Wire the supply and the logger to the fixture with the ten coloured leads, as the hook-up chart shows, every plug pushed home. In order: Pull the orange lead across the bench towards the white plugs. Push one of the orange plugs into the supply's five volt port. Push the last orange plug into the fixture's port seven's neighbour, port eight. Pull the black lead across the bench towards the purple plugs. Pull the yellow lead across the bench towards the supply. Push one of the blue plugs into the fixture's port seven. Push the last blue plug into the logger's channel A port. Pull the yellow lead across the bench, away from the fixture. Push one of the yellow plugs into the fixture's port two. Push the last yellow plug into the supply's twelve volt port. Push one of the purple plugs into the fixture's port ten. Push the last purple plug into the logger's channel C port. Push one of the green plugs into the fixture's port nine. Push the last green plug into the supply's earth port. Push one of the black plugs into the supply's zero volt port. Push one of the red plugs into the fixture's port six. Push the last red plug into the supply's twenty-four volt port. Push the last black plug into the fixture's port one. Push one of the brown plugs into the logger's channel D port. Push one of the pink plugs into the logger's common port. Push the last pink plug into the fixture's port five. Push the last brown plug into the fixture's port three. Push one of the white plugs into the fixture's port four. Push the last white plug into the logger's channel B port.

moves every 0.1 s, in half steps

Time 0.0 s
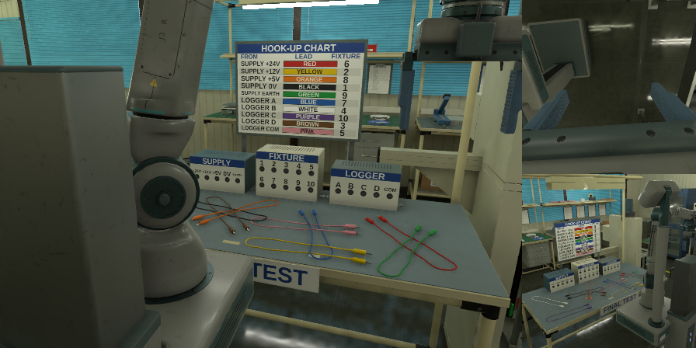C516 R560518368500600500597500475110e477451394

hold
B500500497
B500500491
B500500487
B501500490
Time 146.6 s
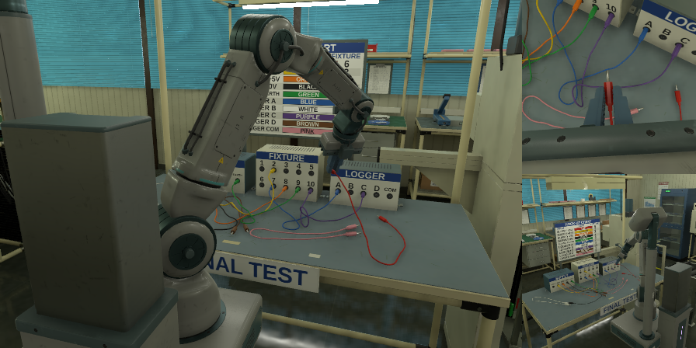C516 R549572516489587548598500522010e501489429

R378498562500522500500
R380502565500524500500
R381504567500524500500
R383510570501524502500
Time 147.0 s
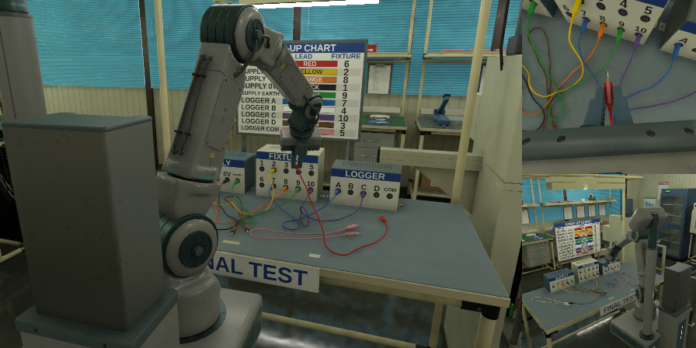C516 R524573529498587549600500505010e487485431

R386516575501526502500
R401534585500526500500
R420552593500526500500
R438570601501526502500
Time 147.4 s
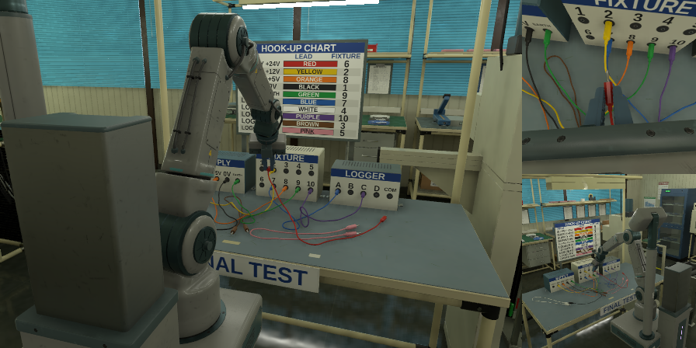C516 R506581547507587549599500487010e479487442

R452576600501526502500
R460582595500524500500
R468582584500522500500
R482574557500514500500
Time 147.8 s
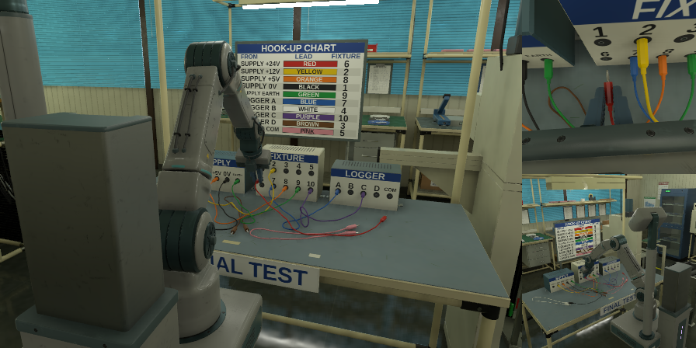C516 R498598566514587547596500471010e472499464

R497560530
R503534510
R502514503
hold
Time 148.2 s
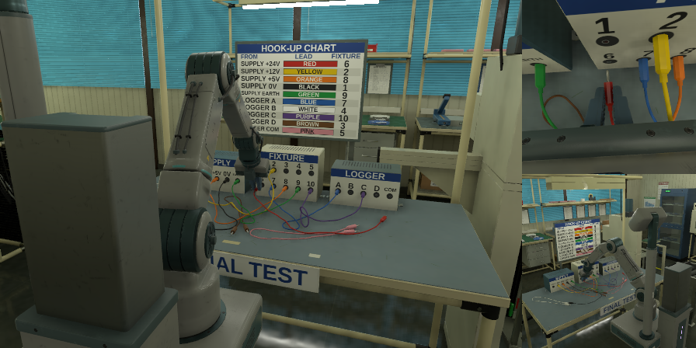C516 R498604568515587547595500470010e471504470

hold
R502500499500502500500
hold
hold
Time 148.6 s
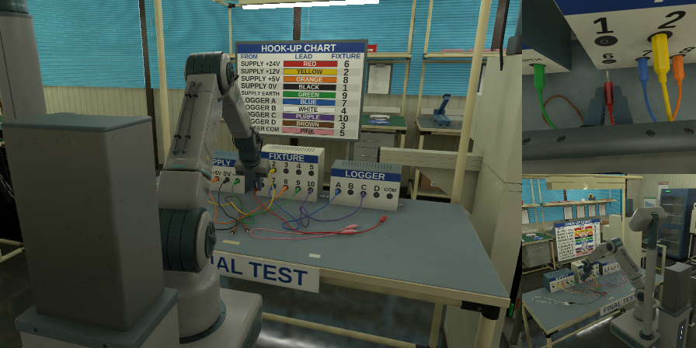C516 R498604568515587547595500469010e471504470

R502498503
R507498508502502499500
R509498516
R509498520
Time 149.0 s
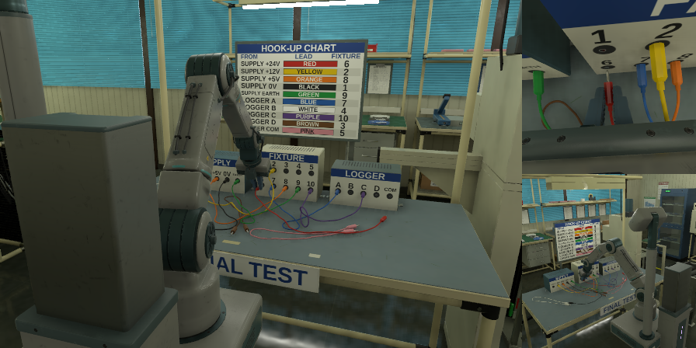C516 R499604570516587547595500469010e471505471

R509500523
R507500524
R508500525
R510500529
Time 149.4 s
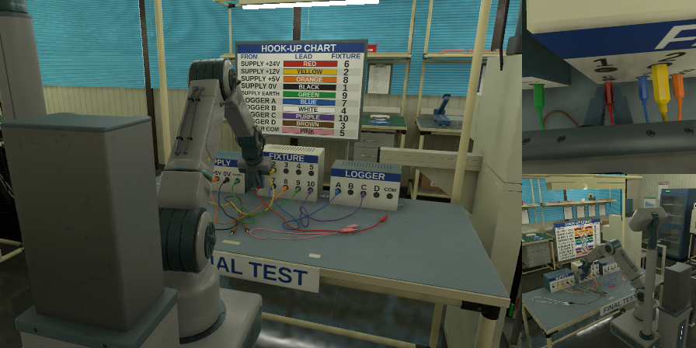C516 R500604574516587546595500469010e472507474

R508500525
hold
R503500510506500499500
R500500500
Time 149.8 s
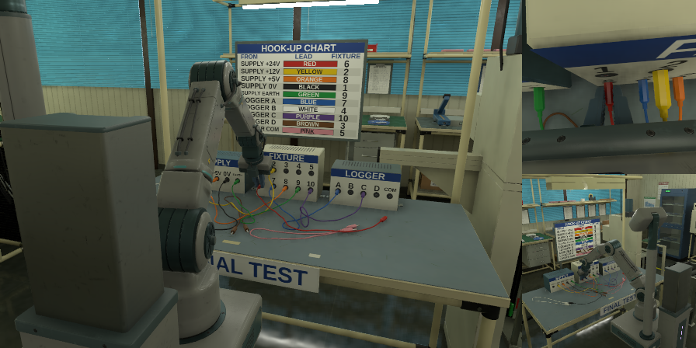C516 R500604575516587546595500468010e472509475

R500500496
R500498496
hold
hold
R501498497500500500518
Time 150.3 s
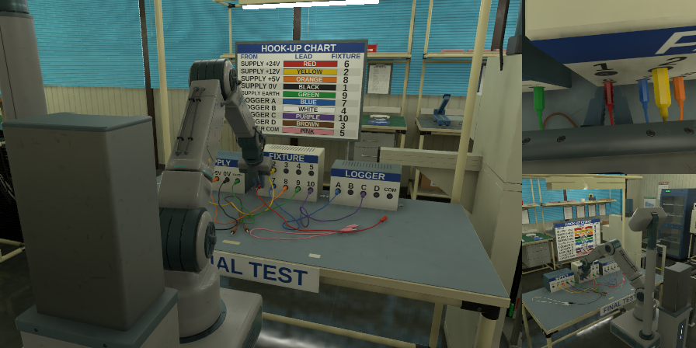C516 R500604575516586548595500469010e472508474

hold
hold
hold
R497494495
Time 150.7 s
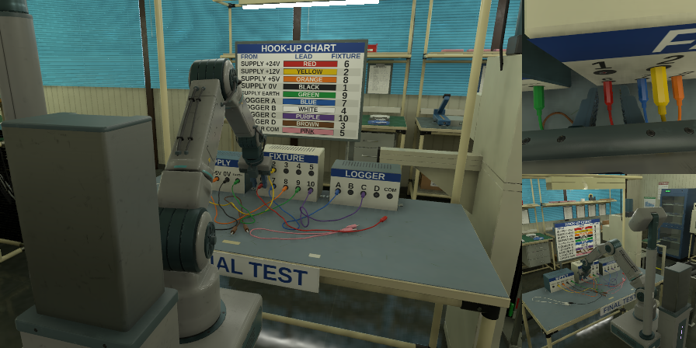C516 R500604574516587548595500469028e472507474

R492474479
R494452457500502500500
R508436430500506500500
R526436409500510500500
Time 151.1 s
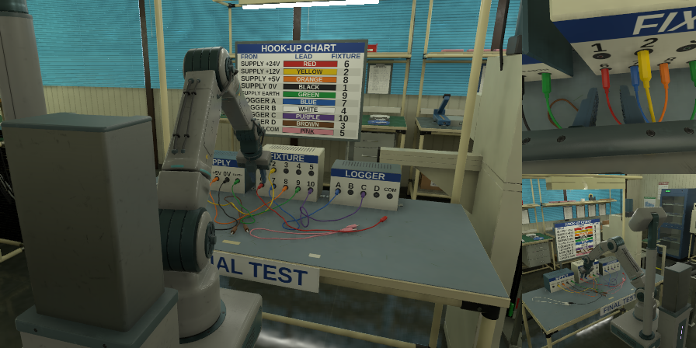C516 R500595566517586548594500467028e470500466

R544442393500514500500
R560452389500516500500
R575462394498516501500
R592472403497516499500
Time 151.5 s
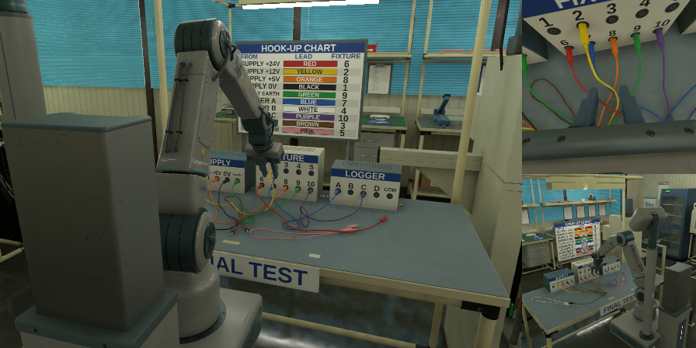C516 R511585544521586546590500457028e471488448

R608484419497516499500
R618494432500514500500
R623502440500514500500
R625502441500514500500
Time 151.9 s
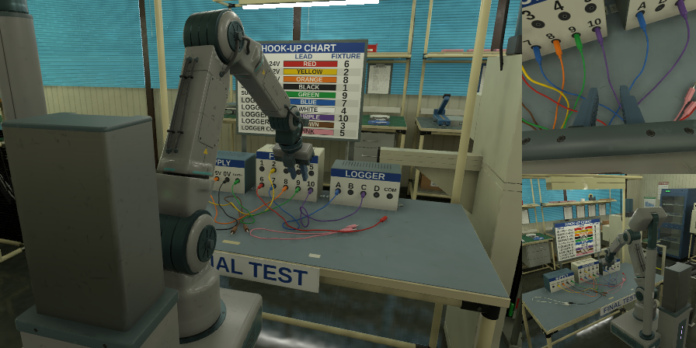C516 R534583529526586543585500448028e479486441

R624502442498514501500
R627504444500514500500
R629510451500512500500
R628516462500510500500
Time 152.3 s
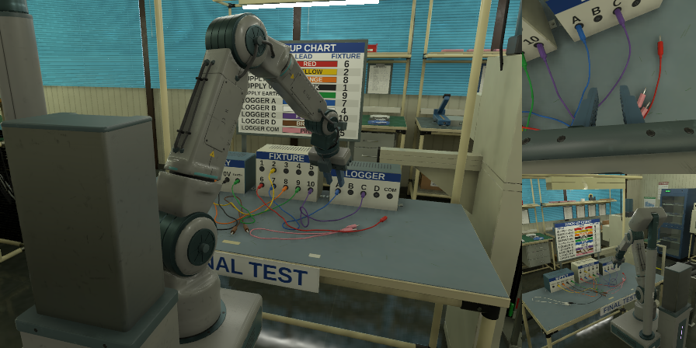C516 R560584517530587540580500440028e490489440

R628530486500508500500
R625542508
R621552529499502498500
R605556534
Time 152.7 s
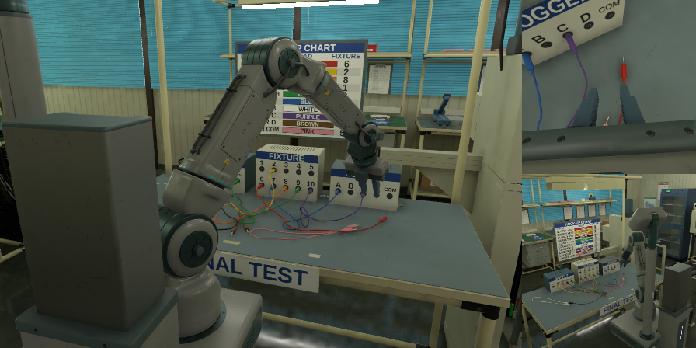C516 R586592517531587539578500438028e507500446

R570560529
R535552517
R513530506
hold
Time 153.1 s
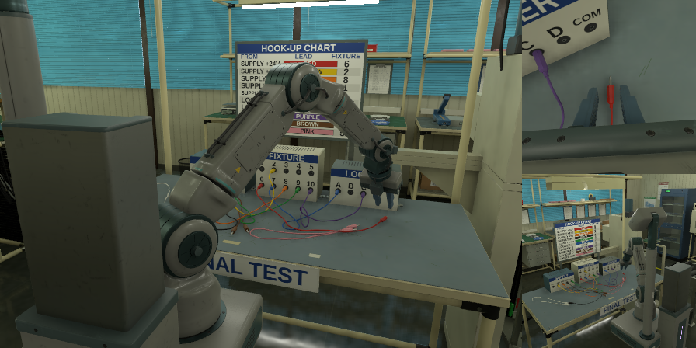C516 R596602521531587538578500438028e517510451

hold
hold
hold
R498524501501504502500
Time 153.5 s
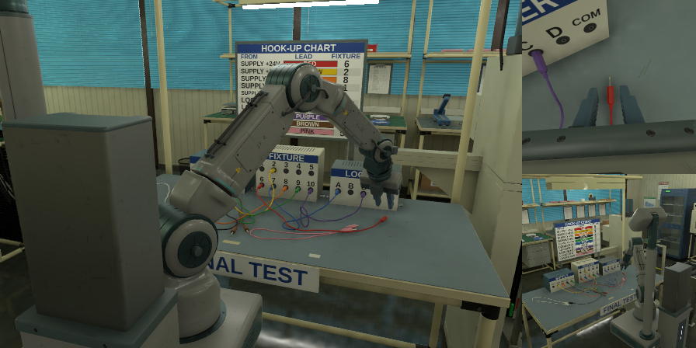C516 R596602521531587539578500437028e516510451

R497548499501508502500
R499558498
R499546498500504500500
R501528497
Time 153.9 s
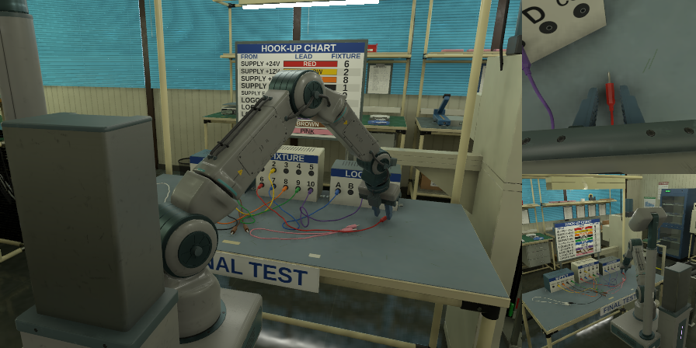C516 R596612521532587538575500434028e519513454

hold
hold
R500498500500500500472
hold
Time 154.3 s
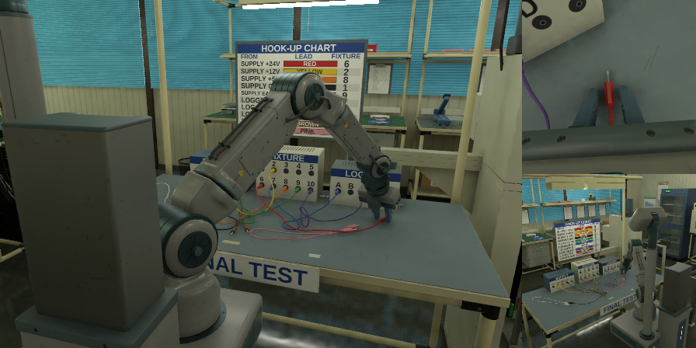C516 R596613521532587538575500434026e519514454

hold
hold
hold
hold
R499472498
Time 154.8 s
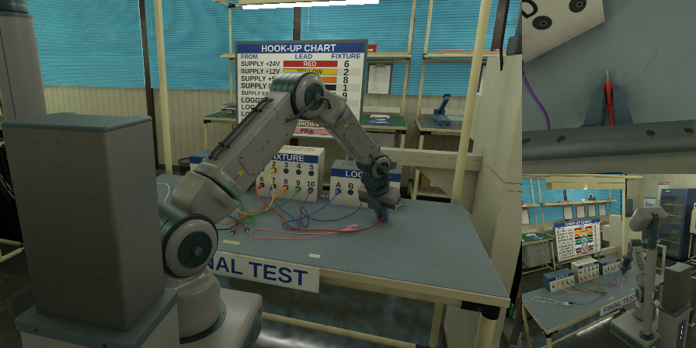C516 R596613521532587538575500434010e519514454

R497440499
R489410504500498500500
R472404512
R439420526500496500500
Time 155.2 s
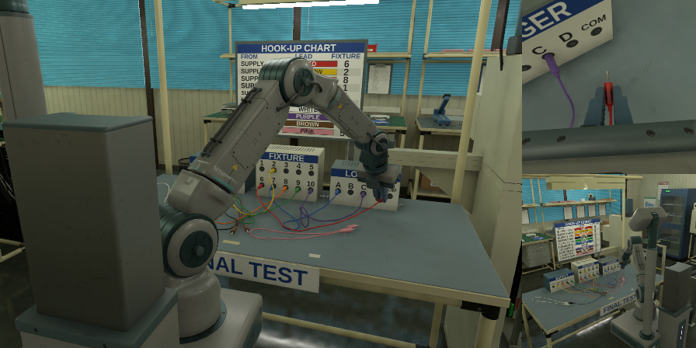C516 R592595523532587538576501435010e513507451

R405446539500492500500
R387466548500490500500
R380472549500492500500
R380474549500492500500
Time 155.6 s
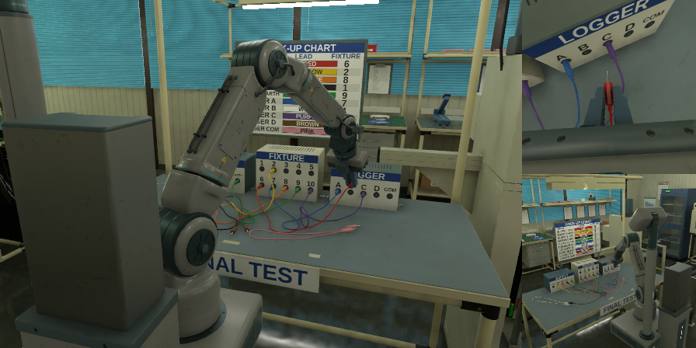C516 R569588532530587540580500439010e499499452

R380476549498492501500
R380476549498490501500
R380474549500490500500
R380474549500492500500
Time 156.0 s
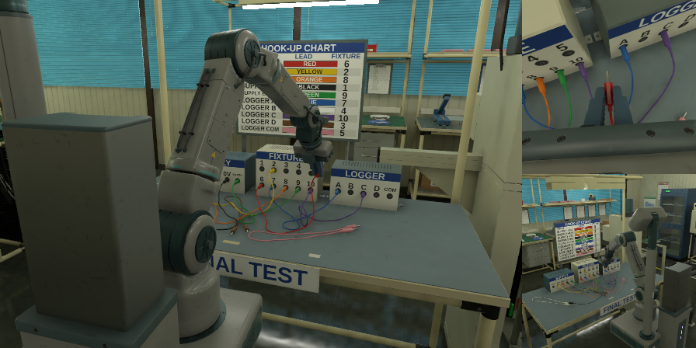C516 R544583542527587542583500445010e485494453

R380476549500492500500
R379478550500490500500e435492508
R379480547500490500500e439496510
R379490550500492500500e444500512
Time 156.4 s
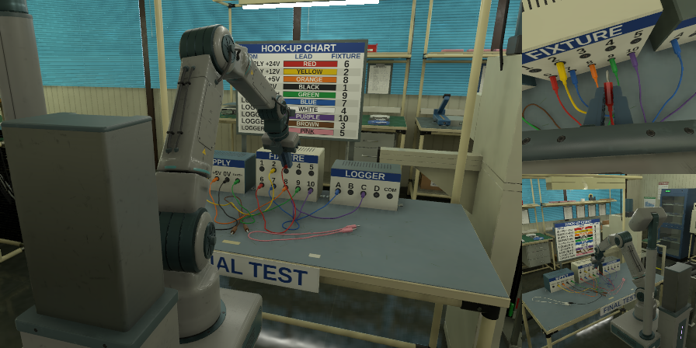C516 R520578552525587543587500450010e472492454

R379500550500492500500
R379512550500490500500
R380520549500490500500
R381526546501492502500
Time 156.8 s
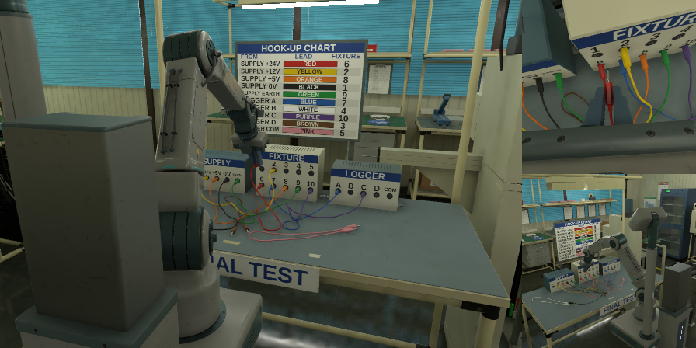C516 R495581563522587545590500456010e462494458

R379528547501492502500
R380526549500490500500
R380526549500490500500
R382526548500492500500
